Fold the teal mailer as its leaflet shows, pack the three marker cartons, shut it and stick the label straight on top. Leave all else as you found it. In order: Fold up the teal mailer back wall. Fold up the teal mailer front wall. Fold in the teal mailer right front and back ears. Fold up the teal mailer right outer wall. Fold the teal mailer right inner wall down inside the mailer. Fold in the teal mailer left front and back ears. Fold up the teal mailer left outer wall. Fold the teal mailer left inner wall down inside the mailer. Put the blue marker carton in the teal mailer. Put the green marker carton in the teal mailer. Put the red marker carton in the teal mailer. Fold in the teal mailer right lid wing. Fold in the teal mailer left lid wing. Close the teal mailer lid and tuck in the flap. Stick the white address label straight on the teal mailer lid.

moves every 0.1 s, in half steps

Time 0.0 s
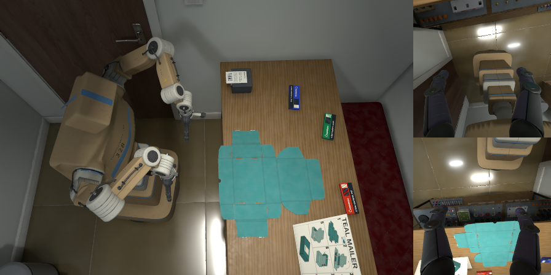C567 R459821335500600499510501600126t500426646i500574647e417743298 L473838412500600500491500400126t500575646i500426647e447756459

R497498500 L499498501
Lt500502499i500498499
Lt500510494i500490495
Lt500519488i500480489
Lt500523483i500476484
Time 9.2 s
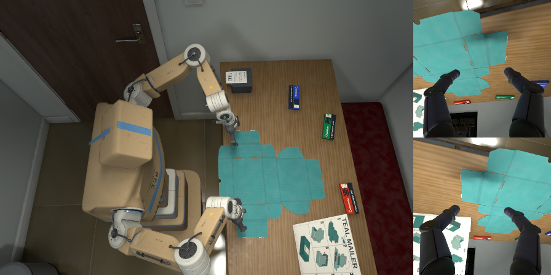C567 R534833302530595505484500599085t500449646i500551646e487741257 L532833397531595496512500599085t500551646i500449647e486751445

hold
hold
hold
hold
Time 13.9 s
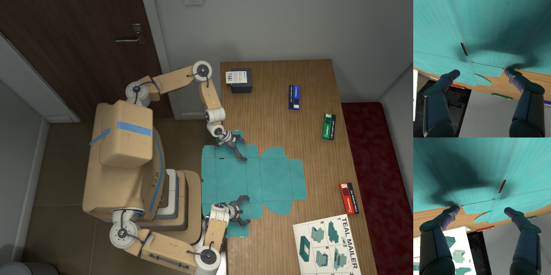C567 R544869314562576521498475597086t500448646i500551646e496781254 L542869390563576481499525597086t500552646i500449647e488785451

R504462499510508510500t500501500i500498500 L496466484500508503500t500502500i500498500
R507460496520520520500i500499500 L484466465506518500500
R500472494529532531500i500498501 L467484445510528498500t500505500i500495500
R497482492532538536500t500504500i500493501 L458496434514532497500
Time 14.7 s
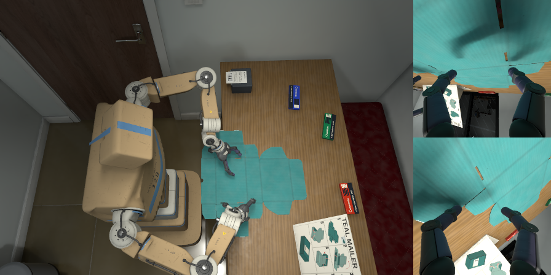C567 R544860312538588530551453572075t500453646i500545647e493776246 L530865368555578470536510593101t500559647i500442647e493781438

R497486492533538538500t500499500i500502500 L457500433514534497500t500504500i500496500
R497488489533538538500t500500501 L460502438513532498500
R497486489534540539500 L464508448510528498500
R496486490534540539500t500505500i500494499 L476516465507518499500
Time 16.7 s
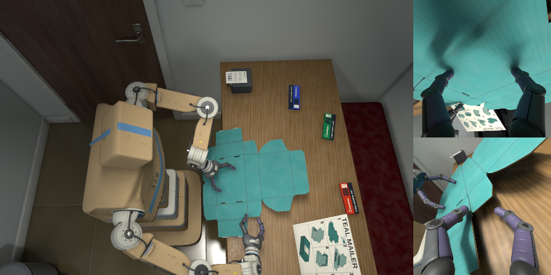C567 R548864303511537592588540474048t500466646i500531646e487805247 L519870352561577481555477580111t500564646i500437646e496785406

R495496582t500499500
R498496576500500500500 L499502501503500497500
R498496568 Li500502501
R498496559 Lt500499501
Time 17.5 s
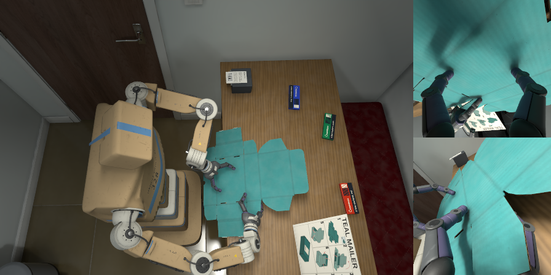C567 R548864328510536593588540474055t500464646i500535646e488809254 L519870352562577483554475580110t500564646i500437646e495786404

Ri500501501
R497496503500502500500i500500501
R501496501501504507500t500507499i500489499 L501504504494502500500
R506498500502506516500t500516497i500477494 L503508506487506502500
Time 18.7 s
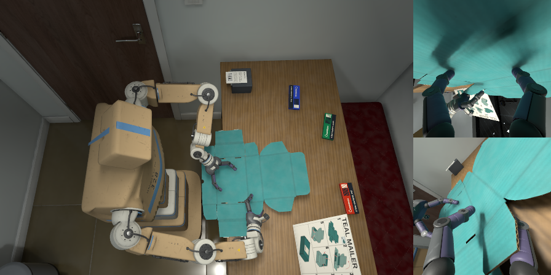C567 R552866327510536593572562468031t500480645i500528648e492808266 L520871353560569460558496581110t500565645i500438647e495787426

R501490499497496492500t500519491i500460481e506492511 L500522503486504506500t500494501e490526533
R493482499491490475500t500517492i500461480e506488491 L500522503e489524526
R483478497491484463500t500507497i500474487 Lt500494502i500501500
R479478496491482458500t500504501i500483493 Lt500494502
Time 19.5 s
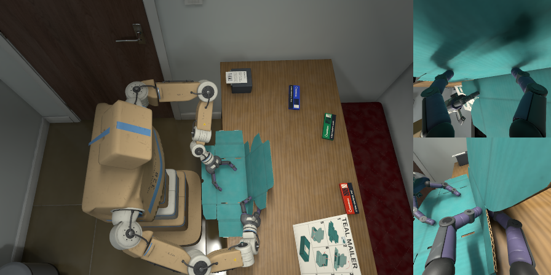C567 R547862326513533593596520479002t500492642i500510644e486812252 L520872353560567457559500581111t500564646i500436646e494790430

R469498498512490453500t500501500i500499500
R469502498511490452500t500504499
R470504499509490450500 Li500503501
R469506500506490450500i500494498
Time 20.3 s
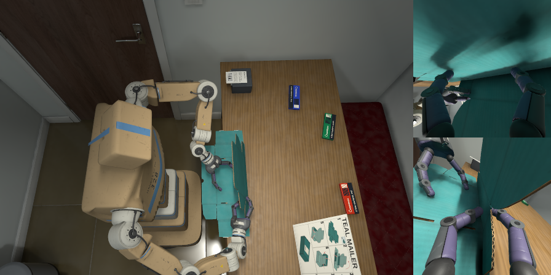C567 R538862325517516597591458491008t500494642i500518647e476820244 L520872353560567457558500581110t500564646i500437646e494790430

R459528499491496472500i500486495 Lt500493501
R462530502491498486500i500483494 Li500504501
R473526502494500494500i500486494 Li500502501
R480520500496500499500i500486494
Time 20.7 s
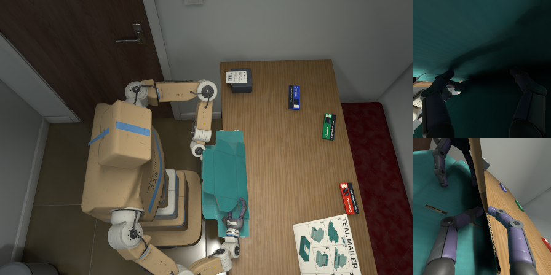C567 R532867325518517597581441495006t500494642i500516647e472822240 L520872353560567456559500581109t500563646i500437646e494789430

Ri500483493 L499520499497502506500
R486514500i500481492
Ri500479491 Li500502501
Ri500477490
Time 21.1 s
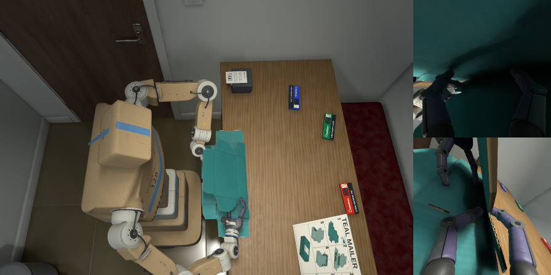C567 R531867325519517597580440495007t500494642i500518647e471822240 L520872353560567456559500581109t500563646i500437646e494790430

R489512500t500496500i500480490 Lt500494502
R493506501501498507500i500480489
R499498501503498511500i500479489
R511488500506500523500
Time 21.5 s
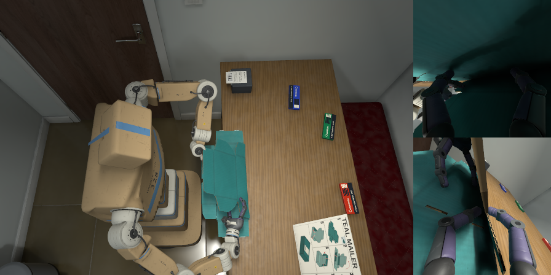C567 R532867326518517597581442495008t500491642i500516645e472822241 L520872353560567456559500581109t500563646i500437646e494790430

R521482498507502532500
R523484500506504540500
R521488501505506541500t500500499i500492496 Li500501501
R521490501503506540500t500501500i500495497
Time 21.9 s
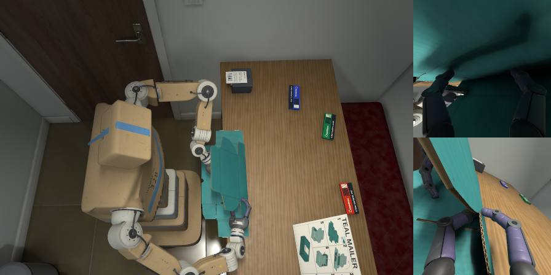C567 R537863326516516597593465491000t500488642i500505640e476820244 L520872353560567456559500581109t500563646i500438647e494790430

R521492501499506538500t500501499i500498498
R524494501493508538500t500501500i500500499
R524496501489508537500t500499500i500504501
R525496497486506537500t500494503i500508504
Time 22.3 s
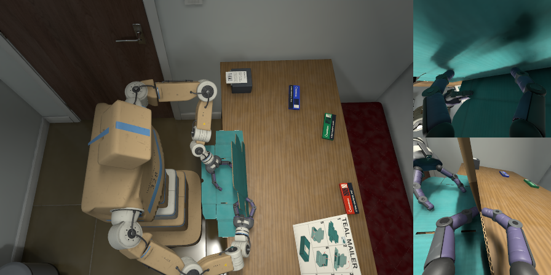C567 R541862326516522596598487487001t500488642i500506640e480817247 L520872353560567456559500581109t500563646i500438647e494789430

R523498491485504536500t500488504i500514505
R520498477485504536500i500515505 L499518499
R517498460486504531500t500492501i500514503e527458507 L496512499e490516513
R508498441490504521500t500495500i500510502e517462491 L489496503e490516530
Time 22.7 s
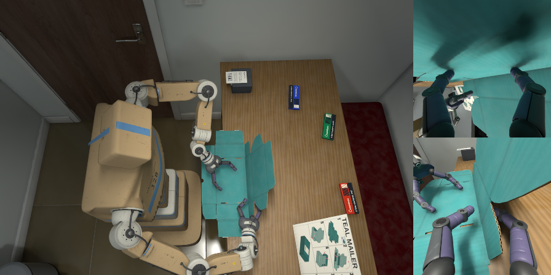C567 R546862321511536592598513483030t500476646i500522646e487809250 L520872353560567456559500581109t500563646i500437647e494790431

R501496425493502513500t500495500i500507501 L479476513494504503500t500492500i500505500e485512550
R492492419494500506500t500495500 L464464537490510496500t500496500i500503500e466520589
R485488421493494499500t500494500i500505500 L453462566489514489500t500500499i500503499e436540628
R472474440483482492500t500495500i500505500 L449468584487516482500t500501499i500503499e401562644
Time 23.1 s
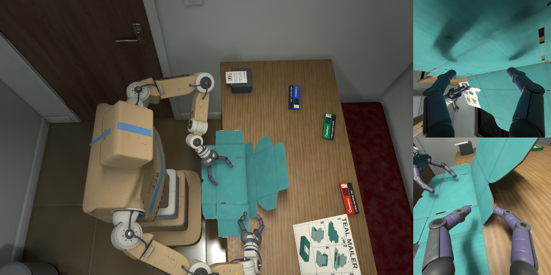C567 R546862305509541591597518482043t500470646i500529647e487803245 L514866360558564451564502577099t500557647i500441647e487795447

R461462462472468486500t500495500i500506500 L449474587488518475500t500494499i500509499e376568639
R450452488460456478500t500495500i500506500 L447480577494522466500t500498500i500506501e370562610
R446450506452448472500t500495500i500506500 L444490560502526460500t500488501i500519501e385544578
R452458520449446464500t500495500 L438500540508530455500t500493500i500505500
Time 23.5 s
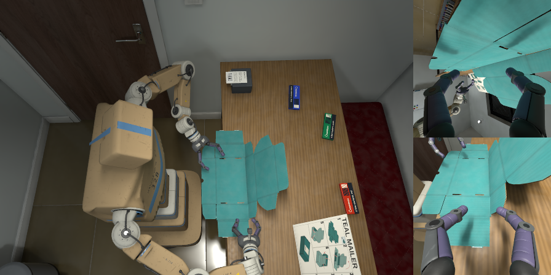C567 R538854300494563578600502507056t500463646i500536647e488789238 L503863375561551440574490566085t500552646i500451647e463807470

R465470533451448455500t500496500i500504500 L437506528514532449500t500492499i500503499e418530532
R474484544454450447500 L432512521516534446500t500495499i500502499e430526523
R482490550458454442500t500497500i500504500 L434512516516534446500t500501500i500511499
R486496551460454441500 L438512512519534446500t500491500i500526496e453512513
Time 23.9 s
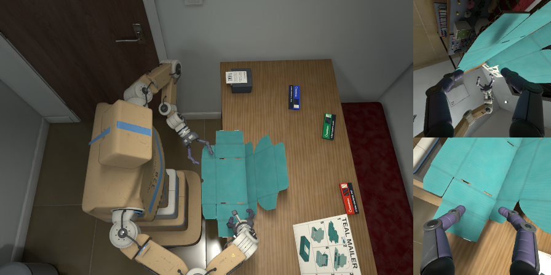C567 R533851305496584554589479539063t500460646i500540647e490779239 L492864379561539431578460548071t500544646i500456646e449811475

R489496551460454441500t500496500i500504500 L444512506522534446500t500496500i500504500e463510509
R489500551461456442500 L458512500523530447500t500495500
R489504554461454445500 L472510492525528446500t500499500
R491512555464450457500 L487510485528524446500
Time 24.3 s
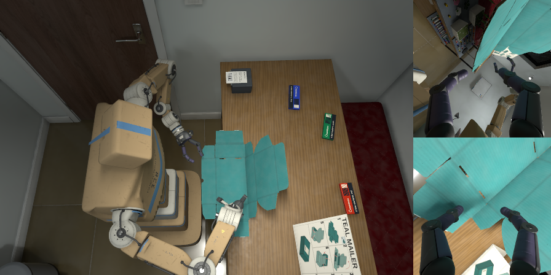C567 R531852315520593531558463573071t500456646i500543647e494774248 L482867380557528423565427522057t500539646i500465646e444813476

R495520559463444469500 L496510479530522446500
R498530562462442485500 L500508477532518447500
R501536565462442496500 L503506477531518449500
R501542562462444502500 L510504473526516456500e525516477
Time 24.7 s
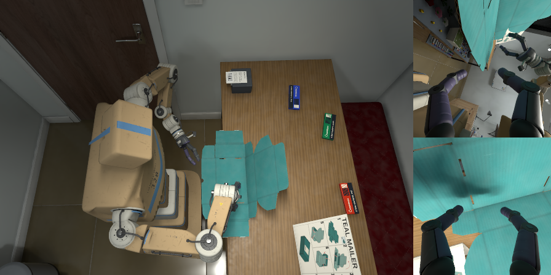C567 R531858329527595515512482598071t500456646i500544647e500773271 L481869375555523420529405492059t500539646i500463646e446817473

R501542554466452503500 L521502470519512466500
R499538535477466503500 L532500464511506480500
R497536520487480502500 L542500460
R499536507496492499500e495518528 L542498463501500499500
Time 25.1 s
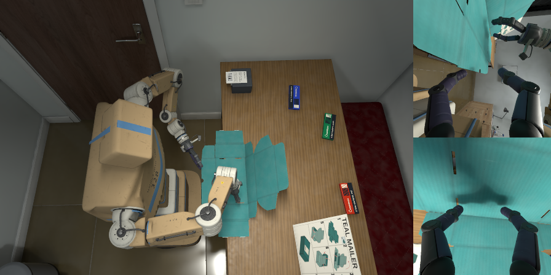C567 R532867338522598503485500599071t500456646i500544647e499776290 L488870368554521419512402482059t500538646i500463646e452821468

R497534500 L535498470
R497528497 L520496483
R499518499 L506496494
R497518497
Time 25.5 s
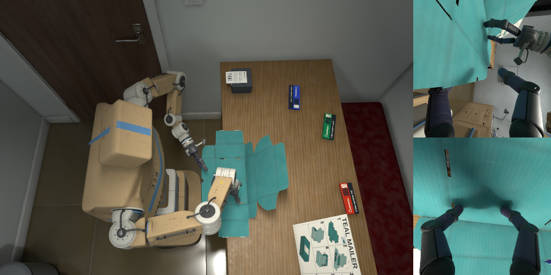C567 R532871338523597504484500599071t500455645i500543646e498778291 L492869364554522419512402482059t500538646i500463646e455821465

Rt500500501i500502501
hold
hold
Ri500503502
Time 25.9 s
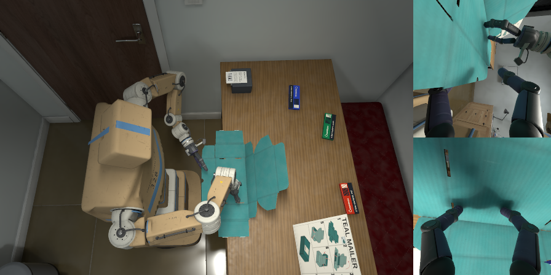C567 R532871338523597504485500599071t500455646i500543646e498778291 L492869364554522419512402482059t500538646i500463646e455821465

Rt500500501
Ri500504502 L500498497
hold
Rt500500501
Ri500505502 L500498497
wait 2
L504480499493494518500
Ri500506502 L508462500485486538500
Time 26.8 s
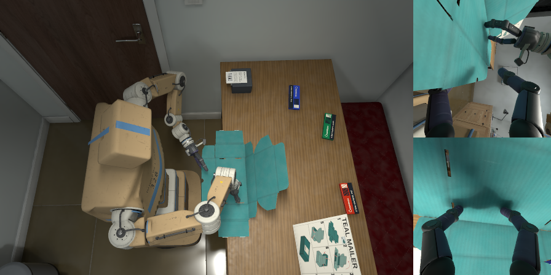C567 R532871338523597504485500599071t500455646i500543646e498778291 L493868364554523419517403484059t500538646i500463646e455821465

L516458504481480548500
L521462504482478550500i500502500
Ri500507502 L524464504485478550500i500505500e520466511
L528466503488480550500i500509500
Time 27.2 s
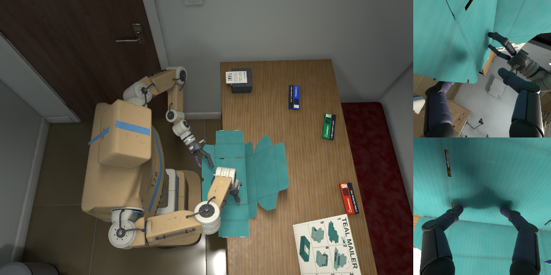C567 R532871338523597504485500599071t500455646i500543646e498778291 L497862366557532424550414501068t500538646i500453647e457815468

L534470502492478551500i500513500
Ri500508502 L538472501495478551500i500515499
L542474500501476551500i500517499
L547480498506476548500i500518499
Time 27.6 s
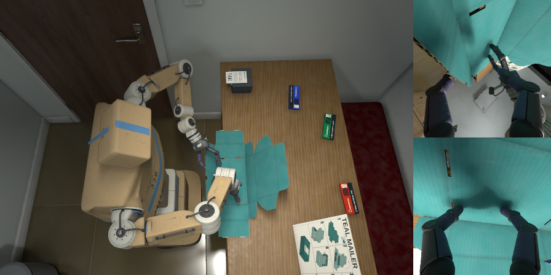C567 R532871338523597504485500599071t500455646i500543647e498778291 L504858367553550431577437514066t500538646i500456647e466805469

Ri500509502 L554486497513480547500i500517499e590400457
Rt500499501 L561492498520484542500i500516498
L568500499527488538500i500514498
Ri500509501 L571508499530492535500
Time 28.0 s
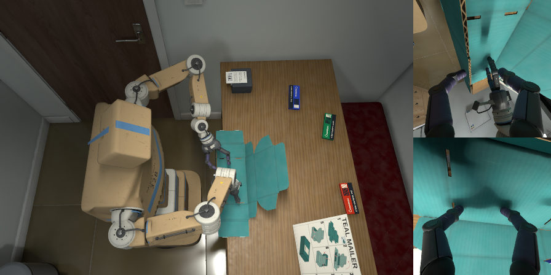C567 R532871338523597504485499599071t500456646i500543647e498778291 L513857366544568442589458518059t500538646i500462646e483786458

Rt500498500i500509501 L559516499529496531500i500512499
Ri500510501 L545518499524498524500
L528514500516498513500
L510504501t500501500i500507499
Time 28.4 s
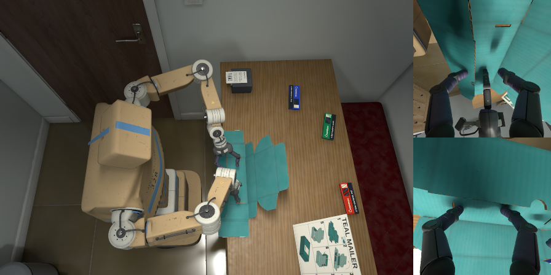C567 R532871338523597504485499599071t500456646i500543647e498778291 L523860366529585456596475514057t500538646i500464646e490779446

Ri500510500 L490492502500500494500
Rt500497500 L473484502496500490500t500505500i500503500
L467484499504502501500i500501500
Ri500510501 L470492496519504515500t500503500i500499500
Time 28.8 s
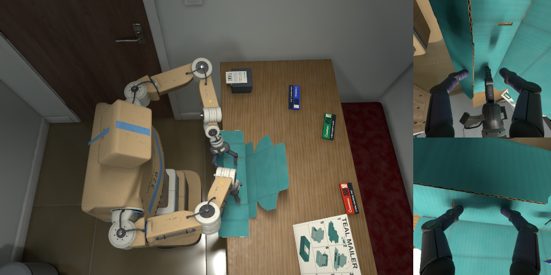C567 R532871338523597504485499599071t500456646i500543646e498778291 L519858366531584455595473514059t500542646i500466646e490777447

Ri500511501e499514507 L473498490527506521500t500506500i500491501e525458435
Rt500497501 L473504490526506520500t500502500i500493500e522466432
L469510492524506518500t500510500i500483500
Ri500511501 L467516490521504515500t500503500i500490500
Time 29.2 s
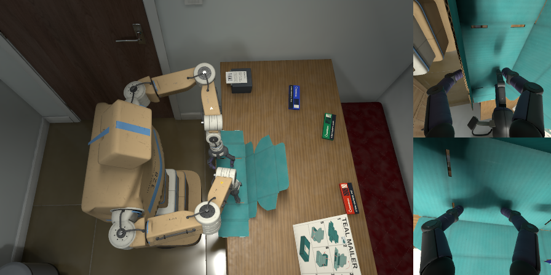C567 R532871338523597504485500599071t500456646i500544646e498778291 L513859365517594470599485507074t500547646i500456647e494771435

L470522488521504512500t500511500i500484500
Rt500496501 L474528483520504511500t500504500i500495500
Ri500512501 L481536482516502510500t500511500i500490500
L488538480514502508500
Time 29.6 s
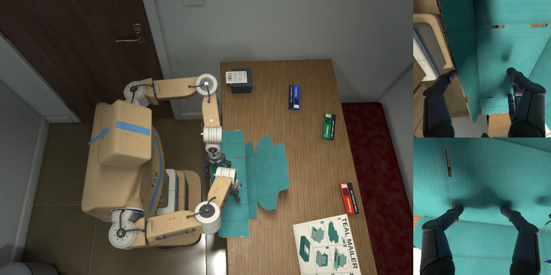C567 R532871338523597504485500599071t500456646i500544646e498778291 L508865362508598482600493504096t500557646i500444647e496772422

L507526487
Rt500495501 L523514491504500501500
L534506497
L537502500500500500500
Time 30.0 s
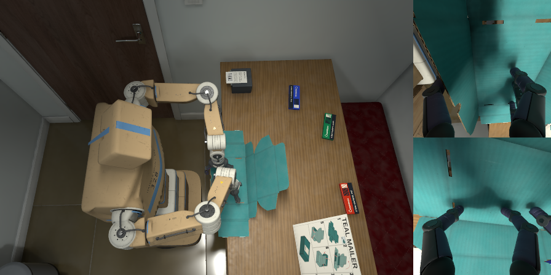C567 R532871338523597503485500599071t500456646i500544646e498778291 L512870361506599486600495503107t500562646i500438647e497775416

Rt500494500 L535502501
L527504501i500501500
Ri500512501 L513512501
Rt500494500 L499518501
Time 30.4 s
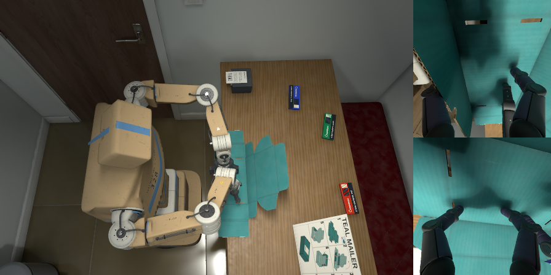C567 R532871338523597504485500599071t500456646i500544646e498778291 L517870361505599486600495503109t500563646i500437646e497776415

L493522501i500502500
L490522502
Ri500513501 L492520500i500502500
Rt500494501 L493520501t500498501
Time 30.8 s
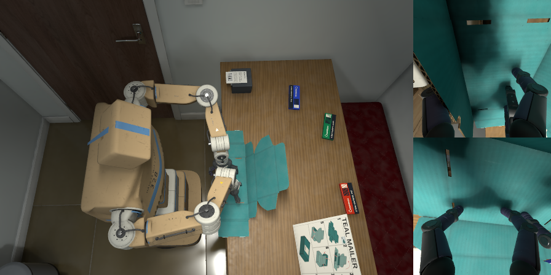C567 R532871338523597504485499599071t500456646i500544647e498778291 L516873361508599486600492503110t500565645i500439646e497777415

L494520500t500496501
Rt500493501 L496518501t500495502i500500501
Rt500493500i500514500 Lt500494502
Lt500493503
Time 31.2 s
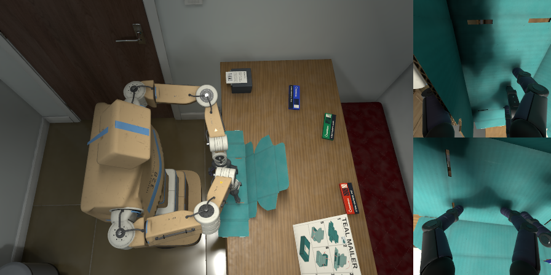C567 R532871338523597504485500599071t500456646i500543647e498778291 L516874361510598486599490503111t500566645i500438647e497778415

R497516497 Lt500492502
R496496493 Lt500492502
R496472484501496501500t500489500i500519500 Lt500494502i500501500
R498448459511486500500t500496500i500512499 Lt500493502i500506501
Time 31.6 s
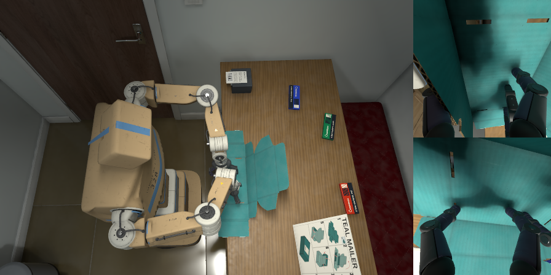C567 R531869337522597505484499599091t500448646i500556647e499777289 L516873361511598486599489503109t500565645i500438647e497778415

R498436431520478500500t500497500i500501499 Lt500492502i500509501
R495438411525472503500i500495500
R495444408527468504500t500495500i500499500 Lt500491502i500506501
R495452408528466505500t500495500 Li500503500
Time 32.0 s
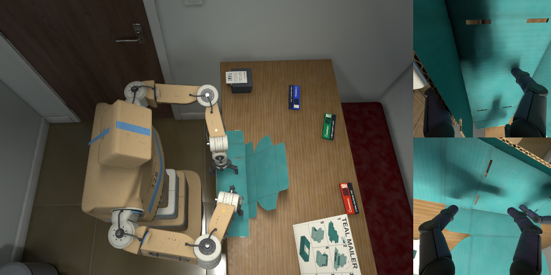C567 R531857321519595524466484593096t500445646i500557646e497770259 L516873360511598486599489503101t500564645i500446648e497778415

R496464415527466507500t500493500i500505500e455490383 Li500500499
R496474421524464510500t500493500i500506500 Lt500493501i500498499
R498482428523464511500t500495500i500504500 Lt500494501i500497499
R496486429523466511500t500493500i500507500 Li500497500
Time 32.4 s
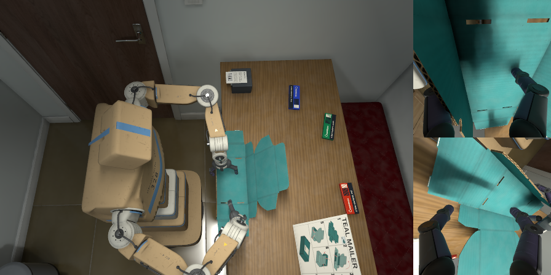C567 R530852305505590543446466577110t500436646i500563647e489769239 L516874360511598486599490504101t500564645i500446647e497778416

R496490432523466508500t500497500i500504500 Lt500494502i500497500
R497494443520466503500t500492500i500509500 Lt500495502
R497500458518468496500t500497500i500504500
R494508475517470488500t500492498i500510498 Li500499500
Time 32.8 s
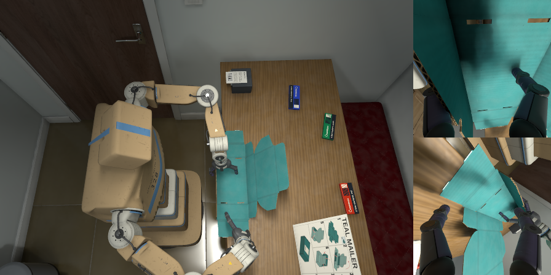C567 R529851294492583555433455559125t500429646i500571647e486770234 L516874360511598486599490504105t500565645i500443647e497778416

R493516490517470480500t500496499i500503499
R493520501517472474500t500488495i500511495
R493524510515476470500t500497499i500502499 Li500499500
R493526513515476467500t500488493i500512493
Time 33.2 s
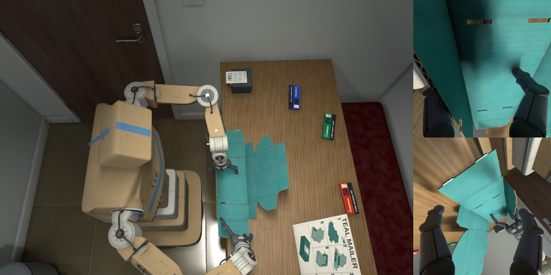C567 R528854292491577563416460538126t500420643i500579644e484774231 L516874360511598486599490504106t500565645i500443647e497778416

R493526513517476466500t500498498i500503498
R493526513518476467500t500488491i500513491
R492528514518476467500t500500499i500501499
R495528514518476467500t500489491i500512492
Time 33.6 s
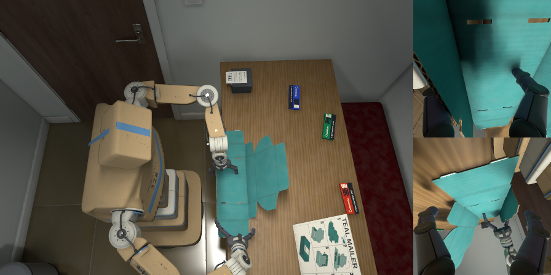C567 R527861296497569572403481515126t500411637i500588638e481781228 L516874360511598486599490504106t500565645i500442647e497778416

R496526513517476469500t500497498i500503497
R494522511512480473500t500488490i500513491
R494514509508486480500
R496506504506494489500
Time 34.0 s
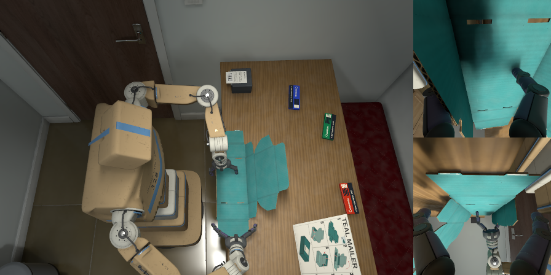C567 R526865298498563578400498499126t500401628i500598631e481786228 L516874360511598486599490504106t500565645i500442647e497778416

hold
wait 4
R500498503
hold
R500498503
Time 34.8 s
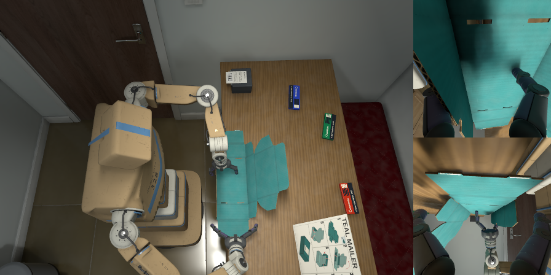C567 R527866298499561579400500498126t500399626i500600630e481787228 L516874360511598486599490504106t500565645i500442647e497778416

hold
hold
R499510524
R499520547i500501499
R498524557t500501500
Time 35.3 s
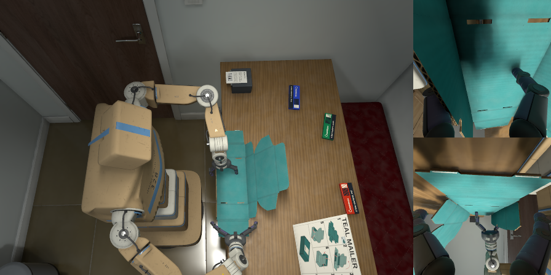C567 R527868302499561579400500498126t500399626i500600630e482789230 L516874360511598486599490504106t500565645i500442647e497778416

R498520548t500504504i500497502
R499508527500500500500t500505504i500492506
R497498509t500510507i500483511
R499492499t500516510i500472515
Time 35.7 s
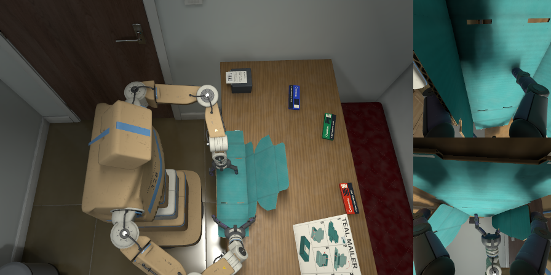C567 R526871308499561579400500498126t500404631i500593635e484791233 L516874360511598486599490504106t500565645i500442647e497778416

R500492497t500523512i500461515
R499492499t500516508i500474509
R499494499t500524511i500473506
R497494497t500513508i500490503
